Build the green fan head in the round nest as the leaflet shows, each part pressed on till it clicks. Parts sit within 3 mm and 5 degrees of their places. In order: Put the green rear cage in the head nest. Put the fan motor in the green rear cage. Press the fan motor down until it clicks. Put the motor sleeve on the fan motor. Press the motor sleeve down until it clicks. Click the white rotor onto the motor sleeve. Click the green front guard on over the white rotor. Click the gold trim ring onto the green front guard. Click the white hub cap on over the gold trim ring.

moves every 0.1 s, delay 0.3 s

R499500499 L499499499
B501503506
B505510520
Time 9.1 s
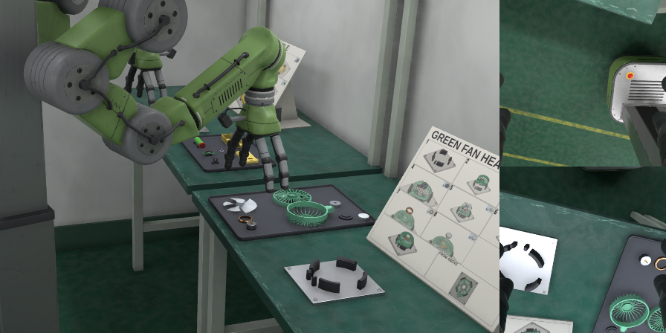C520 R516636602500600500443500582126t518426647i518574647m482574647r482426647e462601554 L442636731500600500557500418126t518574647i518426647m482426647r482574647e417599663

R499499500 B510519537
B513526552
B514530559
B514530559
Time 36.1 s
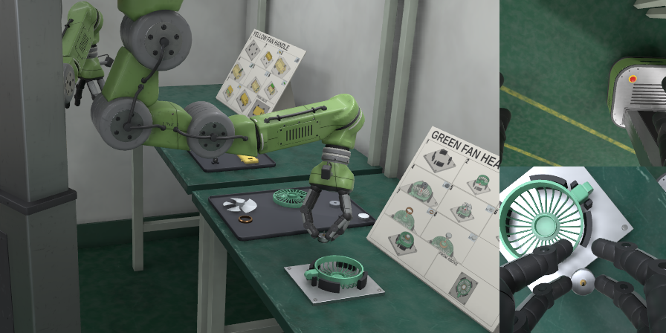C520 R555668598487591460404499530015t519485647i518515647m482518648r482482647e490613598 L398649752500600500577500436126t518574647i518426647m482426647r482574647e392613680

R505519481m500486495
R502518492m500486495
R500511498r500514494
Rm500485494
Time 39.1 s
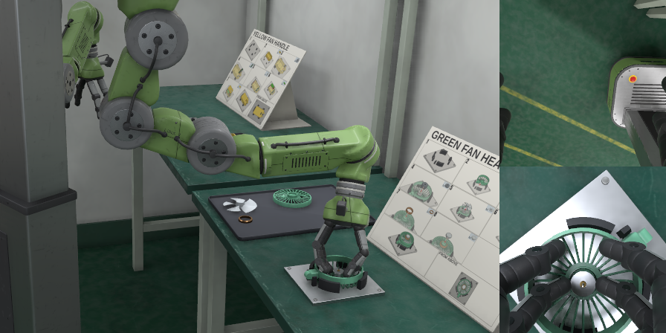C520 R560679584488591460404500529027t519479647i518522647m482519646r482481646e492619595 L398649752500600500577500436126t518574647i518426647m482426647r482574647e392613680

R499499499r500500501
R499494499m500500501
R499489500r500499500
R499488500m500501500
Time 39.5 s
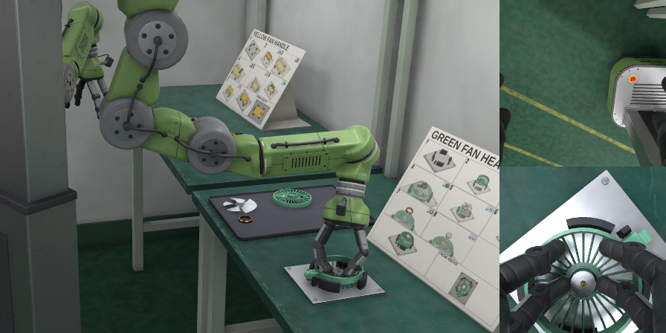C520 R560679584488591460404500529027t519479647i518522647m482519646r482481646e492619595 L398649752500600500577500436126t518574647i518426647m482426647r482574647e392613680

R499489499t500502500i500498500m500497500r500503500
R499493498502500499500t500505500i500495500m500494500r500505500
R499498498504500499500
R499499498505500498500t500505500i500495500m500494500r500505500
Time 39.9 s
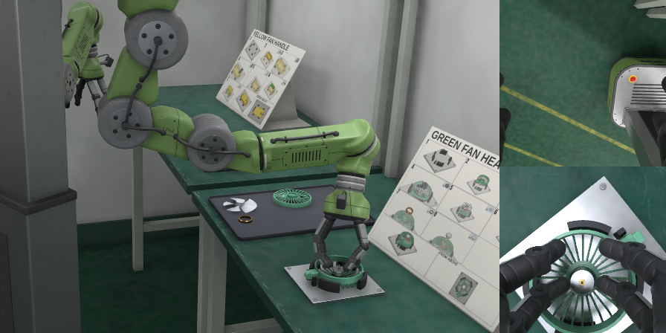C520 R559675584488591460404500529027t519479647i518522647m482520647r482480646e491618595 L398649752500600500577500436126t518574647i518426647m482426647r482574647e392613680

R499500497505500498500t500505500i500495500m500495500r500505500
R499500497506500498500t500505500i500495500r500505500
R499500497506500498500t500505500i500495500
R499500497506500498500t500502499i500497499m500496498r500503499
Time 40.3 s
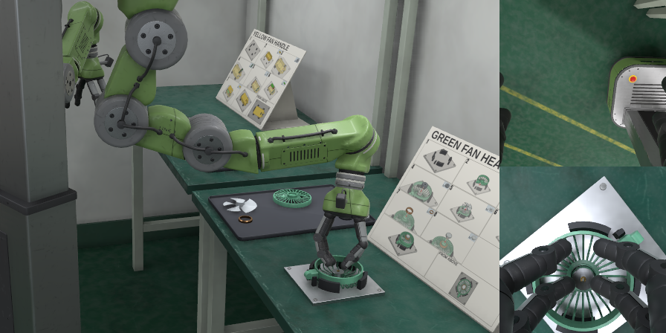C520 R559674584490594466404500529014t519485647i518516647m482513647r482486647e489618593 L398649752500600500577500436126t518574647i518426647m482426647r482574647e392613680

R499501498505500498500t500505498i500492497m500491496r500508497
R499504498503500499500t500501500i500498500m500499500r500501500
R499507499t500500501m500502501r500499501
R499508499
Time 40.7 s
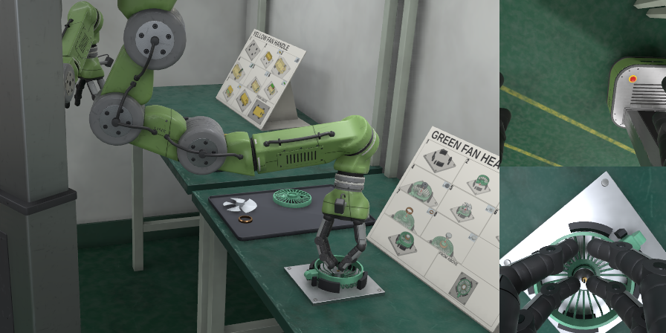C520 R559675583492596474404500529004t519490646i518510646m482508645r482491646e487619592 L398649752500600500577500436126t518574647i518426647m482426647r482574647e392613680

R498508500
R497507499
R496510499m500501501r500498501
R496513498
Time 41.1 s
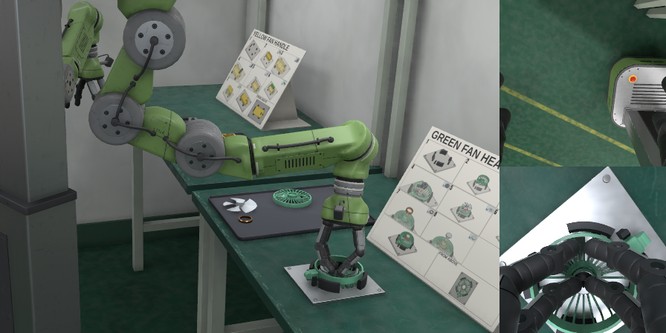C520 R559677583493597475404500529003t519490647i518510646m482509646r482491646e487620591 L398649752500600500577500436126t518574647i518426647m482426647r482574647e392613680

R495516498
Rm500502502
Rr500498502
R496515498m500503503
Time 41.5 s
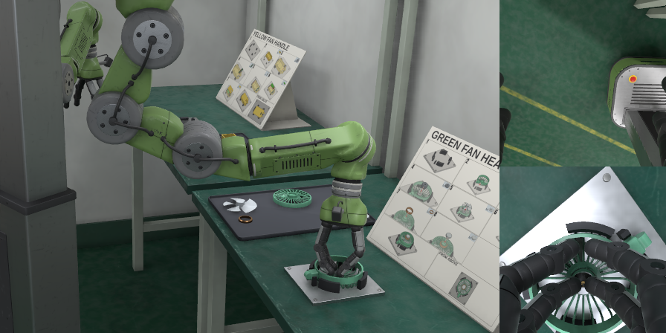C520 R559678583495597476404502529003t519490647i518510646m482509645r482491645e486621591 L398650752500600500577500436126t518574647i518426647m482426647r482574647e392613680

Rm500504503
hold
Rm500505504r500498503
R496514498
R498506499
R501497500499500503500m500506504r500498503
R501491499501500501500m500507503
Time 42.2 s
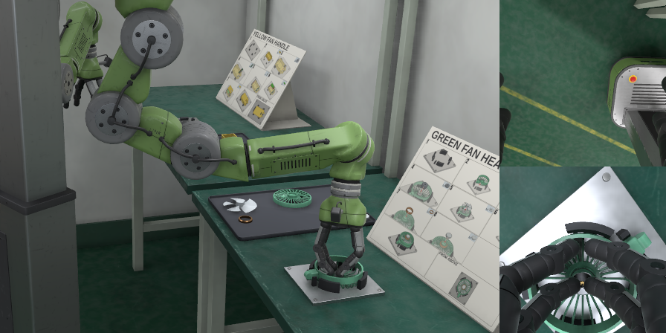C520 R559678583495597477404502529003t519490647i518510646m482508645r482490646e486621591 L398650752500600500577500436126t518574647i518426647m482426647r482574647e392613680

R500486498504500499500m500506502
R496485498505500499500m500499499r500501499
R493488498504500499500m500497498r500502498
R495494498503500499500m500496498
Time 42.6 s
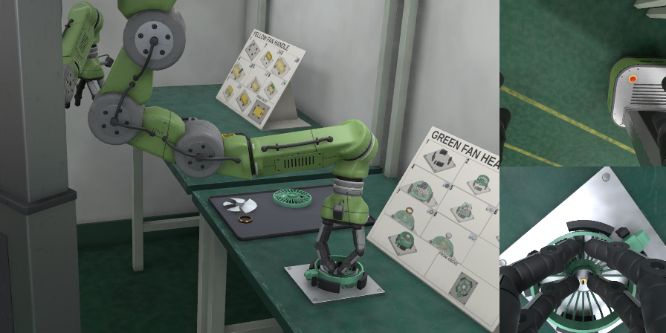C520 R559676583493597477404500529003t519490647i518510646m482512649r482488648e487620591 L399650752500600500577500436126t518574647i518426647m482426647r482574647e392613680

R499498499
R500500500500500500500
hold
hold
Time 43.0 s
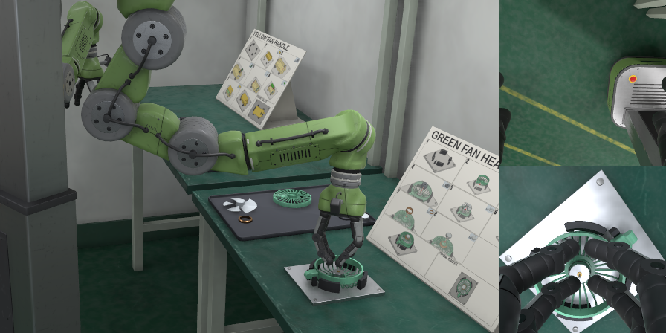C520 R558671582495599484404500529003t519490647i518510646m482511647r482490647e484618590 L398649752500600500577500436126t518574647i518426647m482426647r482574647e392613680

hold
hold
R499500499
R499501499
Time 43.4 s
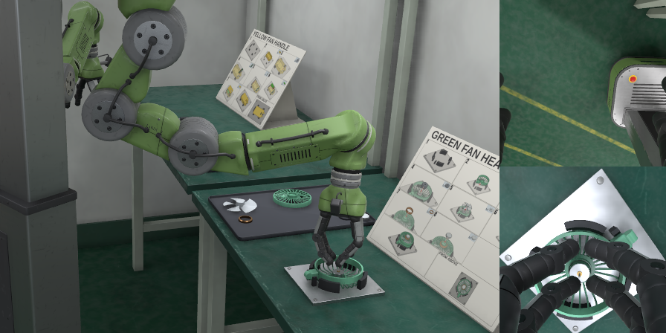C520 R558671583495598483404500529003t519490647i518510646m482510647r482490647e484618590 L399649752500600500577500436126t518574647i518426647m482426647r482574647e392613680

hold
hold
hold
Rt500497501i500503501m500502500r500497501
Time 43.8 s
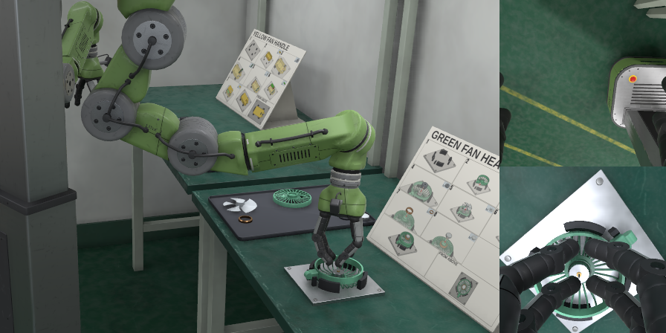C520 R558672582495598483404500529003t519490647i518510646m482510647r482490647e484618590 L398649752500600500577500436126t518574647i518426647m482426647r482574647e392613680

Rt500484505i500517505m500516504r500484505
Rt500462506i500535506m500536506r500468505
Rt500452503i500554501m500555501r500448501
Rt500460498i500539499m500540499r500452497
Rt500473494i500533493m500532493r500465494
Rt500484495i500517495m500516495
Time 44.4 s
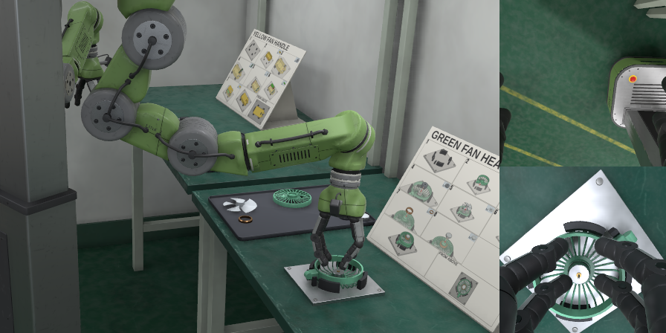C520 R558672582495598483404500529051t519465653i518532652m482532653r482470652e484618590 L398649752500600500577500436126t518574647i518426647m482426647r482574647e392613680

hold
hold
Rt500497499
R500497503500499500500t500510500i500495500m500496500r500505500
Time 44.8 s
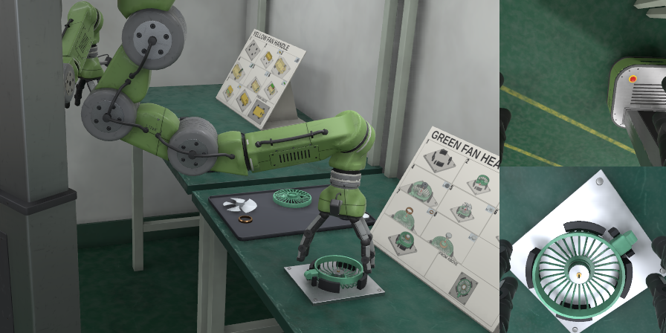C520 R558672582495598483404500529126t519429648i518572647m482571648r482428647e484618590 L398649752500600500577500436126t518574647i518426647m482426647r482574647e392613680

R502492510500497500500t500513500i500490500m500490500r500511500
R504491521500493500500i500489500m500489500r500512500
R506494534500490500500t500507499i500490499m500490499r500511499
R508498544500487500500t500505499i500490499m500490499r500511499
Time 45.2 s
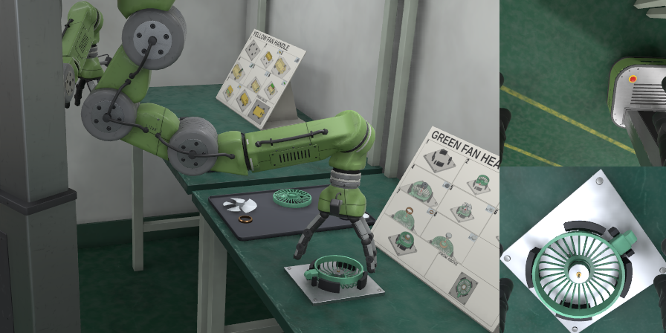C520 R558671584495598483404500528123t519431648i518571647m482571647r482429647e485618591 L398649752500600500577500436126t518574647i518426647m482426647r482574647e392613680

R509500549501484500500t500505500i500489500m500489500r500512500
R509500551501481500500t500505500i500488500m500488500r500513500
R509499551501479500500t500506500i500488499m500488499r500513496
R509499551501478500500t500507500i500488495m500488495r500512492
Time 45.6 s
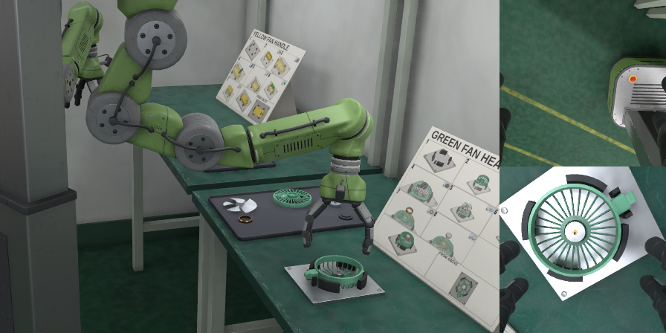C520 R560669597497598482401500515101t519441647i518558647m482559647r482443646e487617594 L398649752500600500577500436126t518574647i518426647m482426647r482574647e392613680

R509499551501476500500t500508500i500488489m500488489r500513486
R509499551501476499500t500509499i500487486m500487486r500510488
R509499551501476499500t500509495i500496493m500496493r500504493
R509500551501476499500t500509491i500497494m500497494r500502497
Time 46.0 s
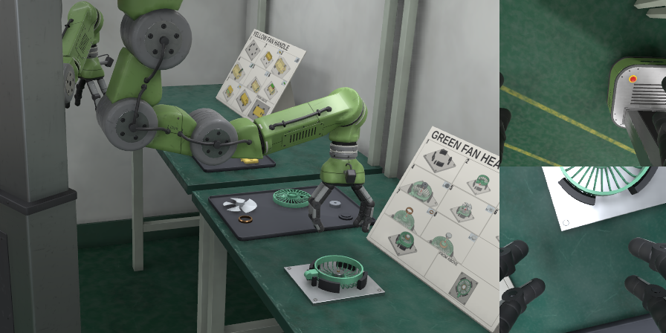C520 R564669622503598482402499481076t519449647i518542644m482542644r482461641e493616603 L398649752500600500577500436126t518574647i518426647m482426647r482574647e392613680

R510499551501476499500t500510488i500498497m500498497
R510499551501476500500t500510492i500498499m500498499r500502499
R510499550501477500500t500509500i500491497m500491497r500509497
R510500550502479499500t500498500i500500499m500499499r500500499
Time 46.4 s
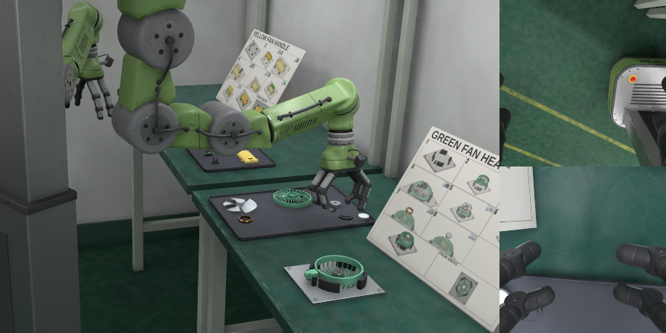C520 R567669645509598484415499447055t519462640i518533633m482533633r482468631e499614613 L398649752500600500577500436126t518574647i518426647m482426647r482574647e392613680

R509503549502481499500t500500495i500501499r500498500
R508508544501484499500t500498496
R507515535501487499500t500502496
R505519523502490499500
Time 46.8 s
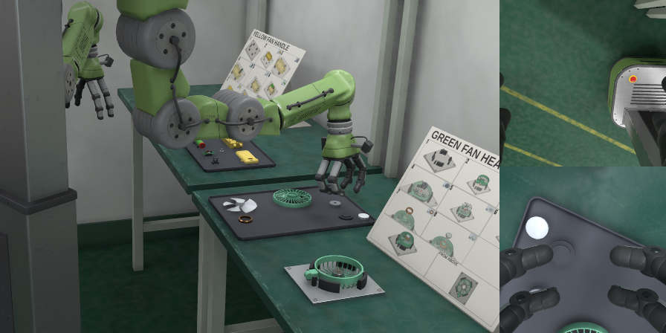C520 R571669664513598487434499425041t519470637i518527630m482527630r482474629e504610622 L398649752500600500577500436126t518574647i518426647m482426647r482574647e392613680

R503520511502493499500
R501515503
R500507500501499500500
hold
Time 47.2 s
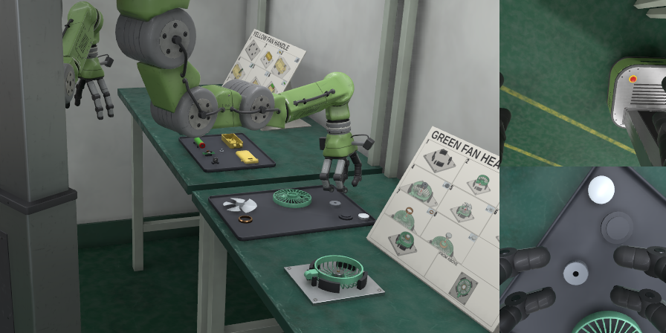C520 R573676681515598491451499413046t519469631i518531630m482530630r482469630e509609633 L398650752500600500577500436126t518574647i518426647m482426647r482574647e392613680

hold
hold
R500500499
R500501499t500506500i500495500m500495500r500505500
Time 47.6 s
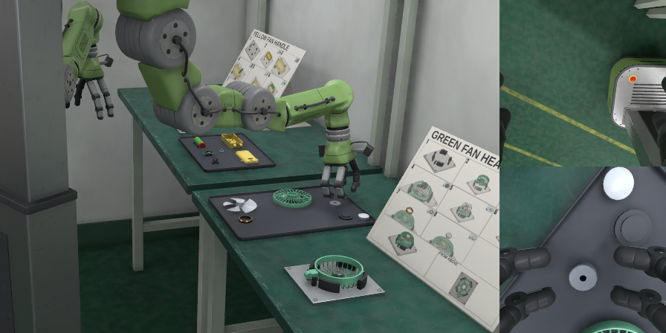C520 R573679682515598492453500412045t519469631i518531630m482530630r482469630e509609633 L398649752500600500577500436126t518574647i518426647m482426647r482574647e392613680

R499503499
R499505499i500495500
R498506500t500500499i500498500
R499507500t500504498i500492497m500492497r500508497
R499507499t500498500i500499500m500499500r500501500
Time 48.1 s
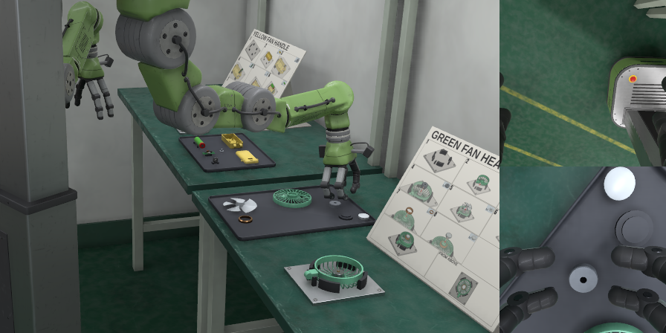C520 R573680682515598492453500412036t519474631i518527630m482526630r482473630e509610633 L398649752500600500577500436126t518574647i518426647m482426647r482574647e392613680

R500506498t500503499i500492498m500492498r500508498
R499505499t500499501i500503502m500503502r500497502
R499503499
R499501499
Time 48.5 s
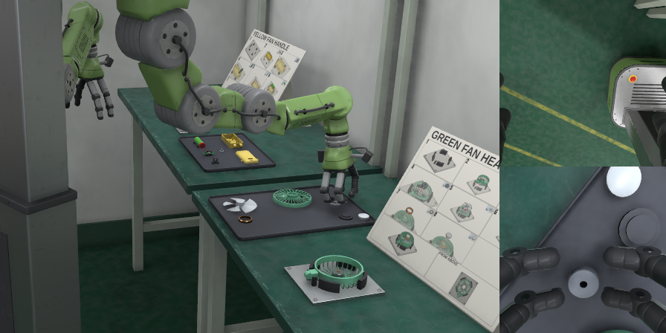C520 R573683682515599492453500412030t519476629i518522629m482522629r482478629e509610633 L398649752500600500577500436126t518574647i518426647m482426647r482574647e392613680

hold
hold
hold
hold
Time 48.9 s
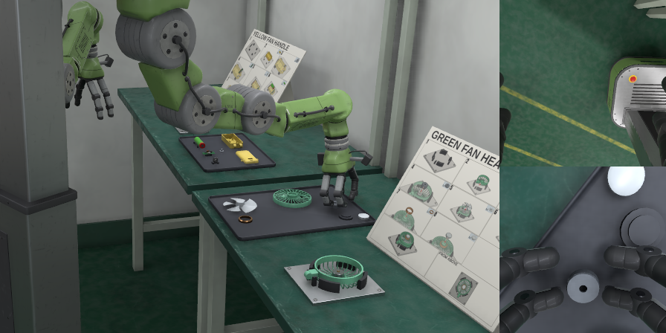C520 R573685682515598492453500412033t519476630i518524631m482524631r482475631e509611633 L398649752500600500577500436126t518574647i518426647m482426647r482574647e392613680

R500499499
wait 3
Rt500506500i500495500m500495500r500505500
R500501498
Ri500495500m500495500r500505500
Rt500502500i500495500m500496500r500505500
Rt500501500
Rt500499500i500499500m500499500r500501500
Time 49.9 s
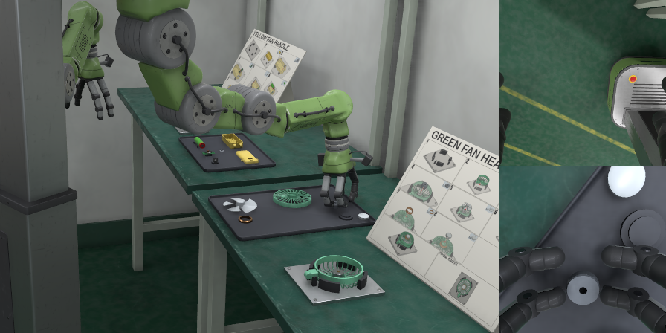C520 R573685682515598492453500412024t519481630i518521631m482521631r482479631e510611633 L398649752500600500577500436126t518574647i518426647m482426647r482574647e392613680

Rt500500498i500496497m500494497r500505497
Rt500500499r500506497
Rt500502499i500494498m500492497r500508497
R499498499t500503500i500495499m500491497
R499491499t500503499i500496499m500490496r500509496
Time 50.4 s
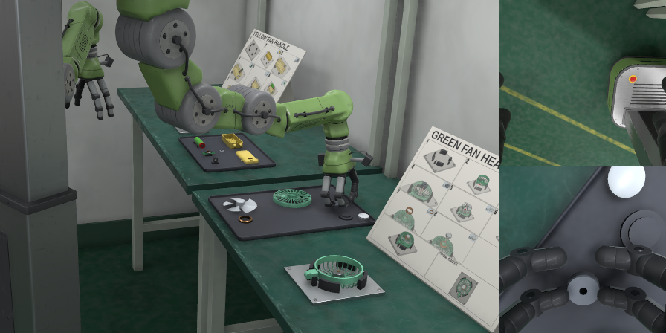C520 R574685682515599492453500412018t519482629i518515629m482519631r482481631e510611633 L398649752500600500577500436126t518574647i518426647m482426647r482574647e392613680

R499483497500502500500i500497499m500489495r500510496
R498474488500505500500t500499501i500506502m500498499r500503499
R496470476500509500500t500498502i500507503
R494476462500513500500i500506503m500497499r500504499
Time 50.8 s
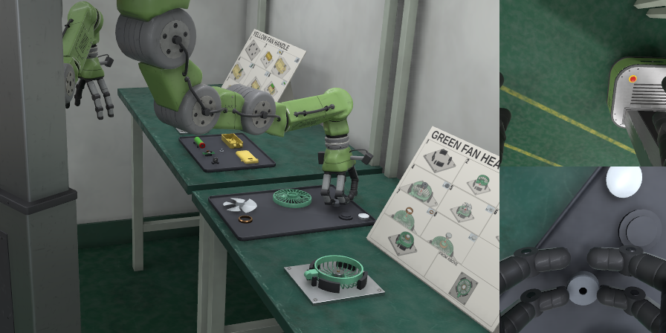C520 R573683682515599492452500412010t519484629i518511628m482519631r482481631e509611633 L398649752500600500577500436126t518574647i518426647m482426647r482574647e392613680

R492485450500516500500
R491493444499518500500m500496498
R491498443499519501500r500504498
R491500443499521501500r500505498
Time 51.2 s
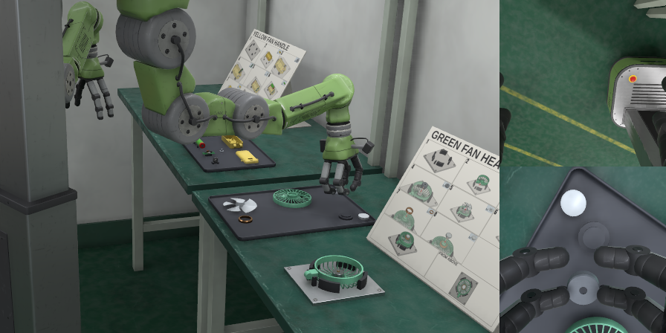C520 R571672667514599490437501422018t519483630i518517631m482519632r482481631e504613622 L398650752500600500577500436126t518574647i518426647m482426647r482574647e392613680

R491500443499523501500m500495498
R490500443499523501500
R490500443499523501500m500494497r500506497
R489501443499524501500
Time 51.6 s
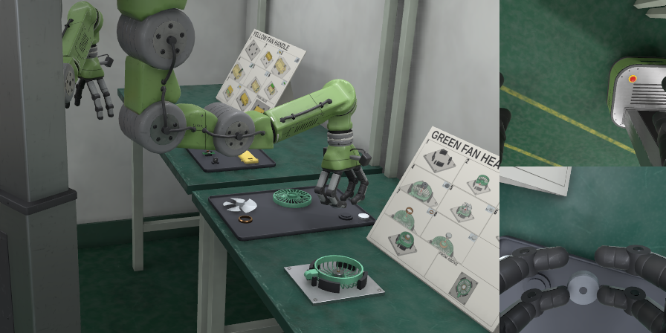C520 R568671642510599487417501445018t519483631i518517631m482519631r482481632e497617609 L398649752500600500577500436126t518574647i518426647m482426647r482574647e392613680

R489501443499524501500r500507497
R490500443499523501500m500493497
R490500443499521500500
R490500443499519500500m500493496r500508496
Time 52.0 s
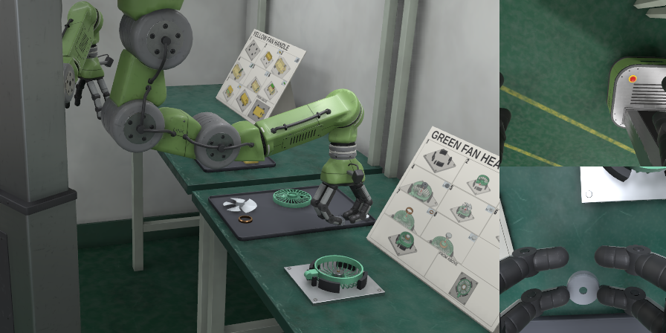C520 R565672618504599484403501476018t519483631i518517631m482519631r482481631e491619600 L398649752500600500577500436126t518574647i518426647m482426647r482574647e392613680

R490501445499518501500m500492496
R491505452499515501500
R493510461499511501500r500509496
R496515475499507500500m500491496
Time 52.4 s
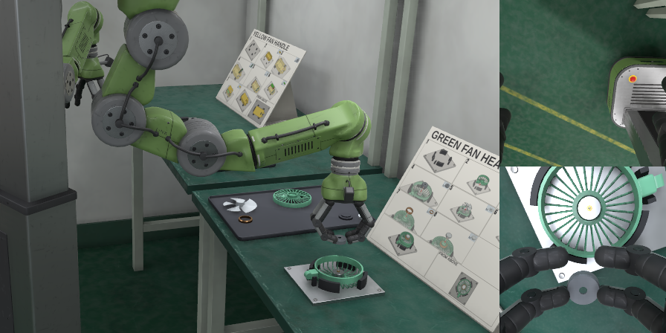C520 R561671594500599484400500505018t519483631i518517631m482519631r482481631e486620593 L398649752500600500577500436126t518574647i518426647m482426647r482574647e392613680

R498518488499504500500r500509495
R498512496r500510495
Rm500490495
hold
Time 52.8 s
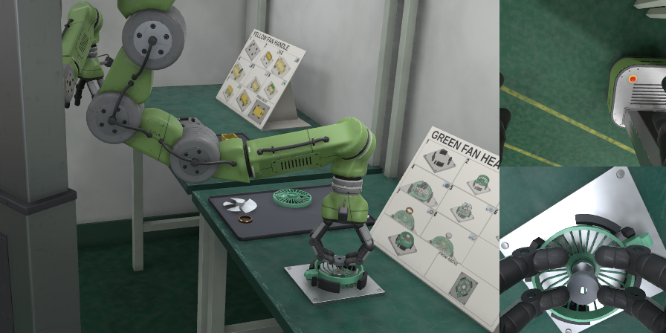C520 R560678583497599484401500517018t519483631i518517631m482519631r482481631e485623590 L398649752500600500577500436126t518574647i518426647m482426647r482574647e392613680

Rr500511495
Rm500489495r500511494
R500501499e500498500
R500502499r500512494e500498500
R500502499m500488494e500500500
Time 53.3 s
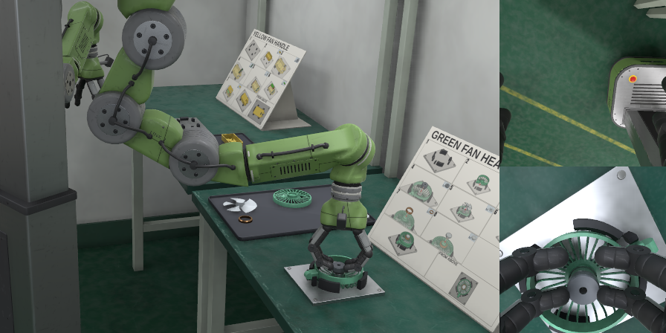C520 R560679583497599483401500517018t519483631i518517631m482519631r482481631e485624590 L398649752500600500577500436126t518574647i518426647m482426647r482574647e392613680

R499503499e500502500
R499503499r500513493e500501500
Rt500497500i500504500m500491494r500509494
R500501500t500494500i500507500m500494494r500506494
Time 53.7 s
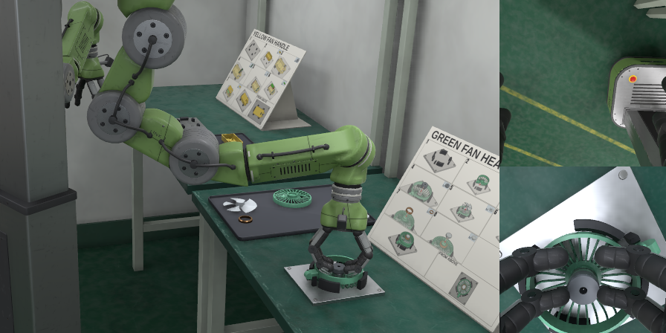C520 R560680583497599483401500517018t519483631i518517631m482519631r482481631e485623590 L398649752500600500577500436126t518574647i518426647m482426647r482574647e392613680

Rm500495494r500505494
Rm500496495r500504495
R499499499m500497497r500503496
Rm500497498r500503498
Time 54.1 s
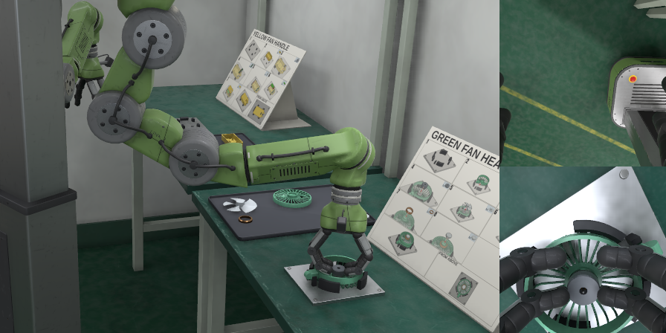C520 R560681583497599483401500517026t519479631i518521631m482519630r482481630e485623590 L398649752500600500577500436126t518574647i518426647m482426647r482574647e392613680

Rm500498499r500502499
Rm500499500r500501500
hold
Rm500500501r500500501
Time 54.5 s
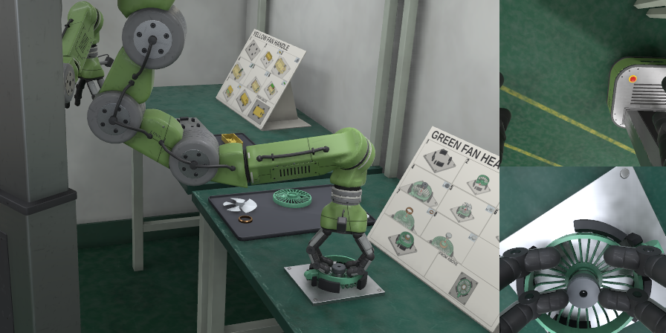C520 R560680583497599483401500517031t519476631i518524631m482520628r482480627e485623590 L398649752500600500577500436126t518574647i518426647m482426647r482574647e392613680

Rm500501501r500499501
Rm500502502r500498502
Rm500503502r500497502
Rr500497502
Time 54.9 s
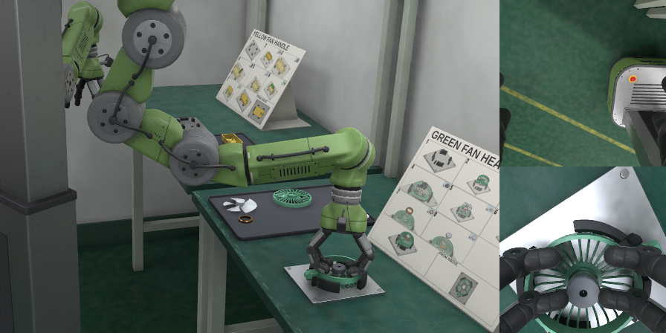C520 R560680583497599483401500517031t519476631i518524631m482520628r482480628e485623590 L398649752500600500577500436126t518574647i518426647m482426647r482574647e392613680

Rt500504500i500497500m500498501r500502501
R499498500497500500500t500510500i500491500m500492500r500508501
R499497500494500501500t500502499i500498499m500498499r500502499
R499497499493500501500t500505497i500492496m500492496r500508496
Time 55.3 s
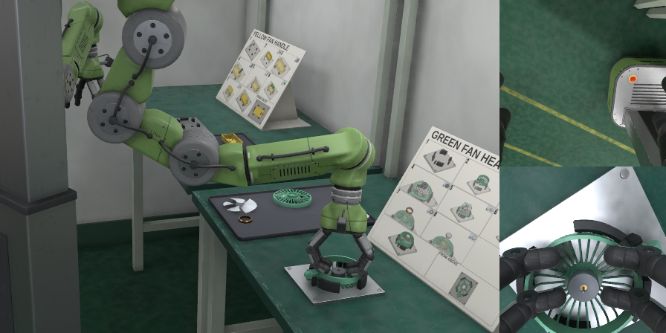C520 R560680583497599483401500517031t519477631i518524631m482522630r482477630e485623590 L398649752500600500577500436126t518574647i518426647m482426647r482574647e392613680

R500498499493500501500t500501500i500496500m500497500r500504500
R499498500493500502500m500496501
R499498500493500502500t500502502i500497502m500498502r500502502
R500499499494500501500t500503501m500498501r500502501
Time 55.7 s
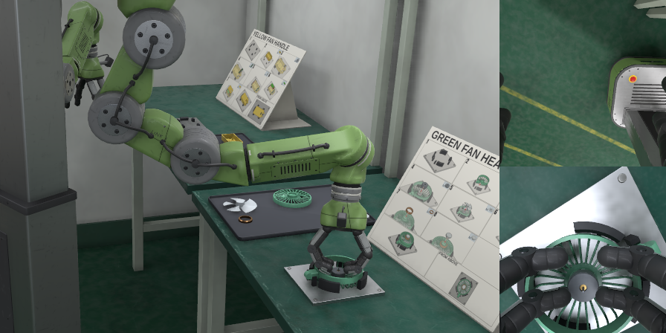C520 R560680583496597476401500517020t519482629i518518630m482517629r482483629e485623591 L398649752500600500577500436126t518574647i518426647m482426647r482574647e392613680

R500499499494500501500t500501499i500496498m500497498r500504498
R499501500496500501500t500507496i500488494m500488494r500512494
R499503500t500501499i500498499m500498499r500502499
R499505499t500505498i500493497m500493497r500507497
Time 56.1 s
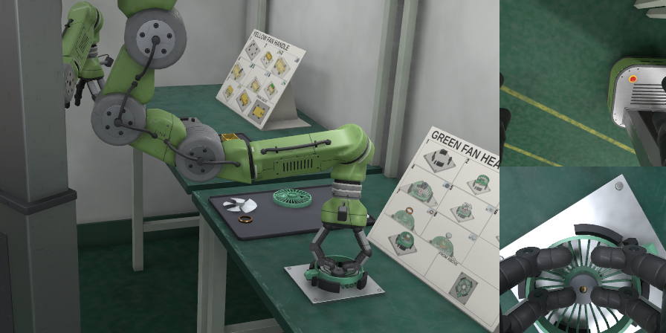C520 R560679582494594466401500517011t519486631i518513631m482513630r482487631e487622593 L398649752500600500577500436126t518574647i518426647m482426647r482574647e392613680

R499505499t500498503i500506504m500505504r500494504
R499503499t500499502i500505503
Rm500506504r500493504
Rm500506503r500494503
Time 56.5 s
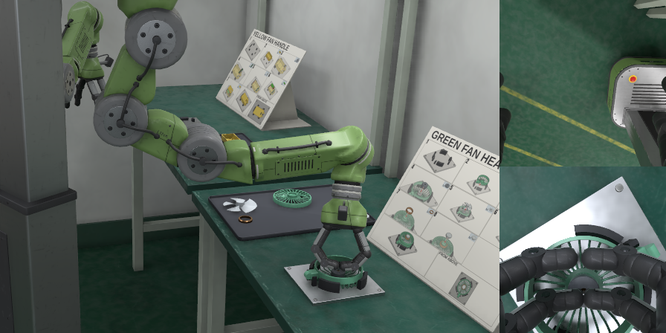C520 R560680582494593463401500517001t519490628i518507627m482507627r482493628e487623593 L398649752500600500577500436126t518574647i518426647m482426647r482574647e392613680

Rr500494503
Rm500505503
Rm500505503
Rr500496503
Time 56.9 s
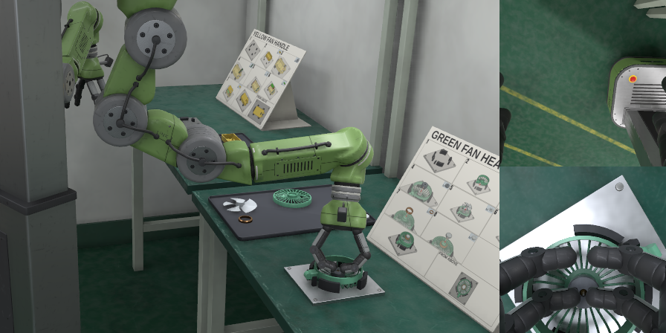C520 R560680582494593463401500517008t519488631i518512631m482511630r482488630e487623593 L398649752500600500577500436126t518574647i518426647m482426647r482574647e392613680

hold
Rm500504503
R498504499
R497507498
R496510498
R496512497r500497503
R495515497m500504504
R494517497
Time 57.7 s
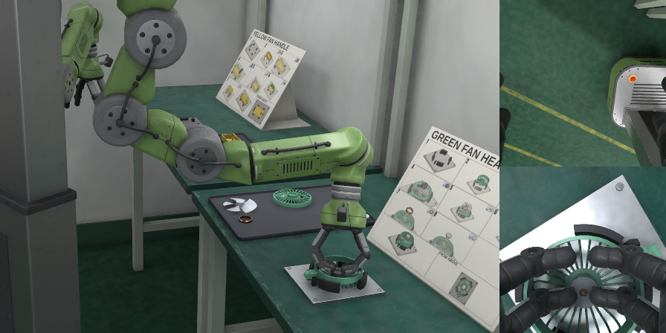C520 R560680582495593464401501517008t519488631i518512631m482512630r482487630e487623593 L398649752500600500577500436126t518574647i518426647m482426647r482574647e392613680

R493519496
Rm500504506r500499505
Rm500505507r500499506
Rm500505508
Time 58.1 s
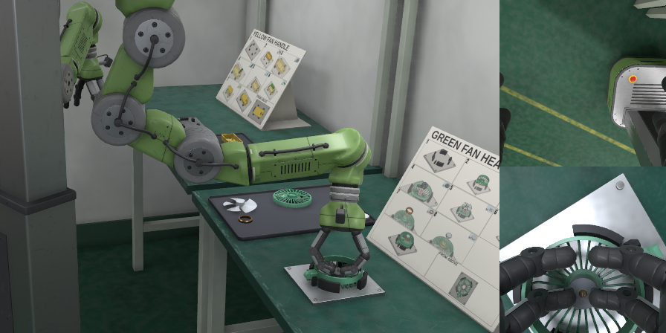C520 R559681582496593465401502517008t519488631i518512631m482512628r482486629e486624593 L398650752500600500577500436126t518574647i518426647m482426647r482574647e392613680

Rr500500507
Rm500506509
Rr500500507
R495514497t500498500i500502500m500508508r500498507
